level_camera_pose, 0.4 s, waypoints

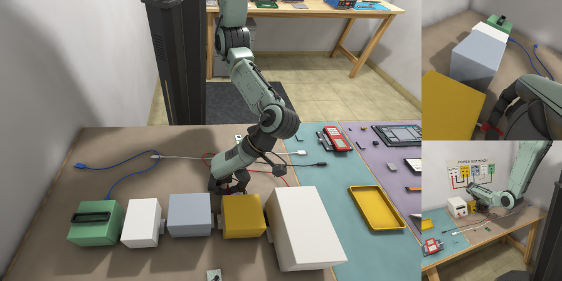R 67 540 259, 12 97 -19, -99 13 4, 0, tips 22 44 129, 26 67 131, 8 54 75, -14 52 67. Base. Camera 564, 2 76 65, 100 -3 0
R517635315512597481401513504000t500500500i500500500m500500500r500500500 B500500500

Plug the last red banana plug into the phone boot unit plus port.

R517635316512597481401513504000t502507497i499493496
